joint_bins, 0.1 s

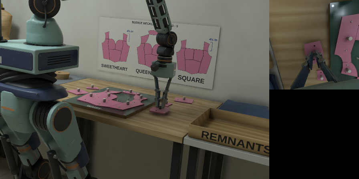R joints 48 53 10 102 -17 27 -37, 403 -319 43, 0 0 -100, -18 98 0, 12. Torso joints 394. Base. Camera -860 -854 417, 86 45 -23, 48 -87 7

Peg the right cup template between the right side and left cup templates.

128 121 129 131 129 132 128 0 128 128 128 128
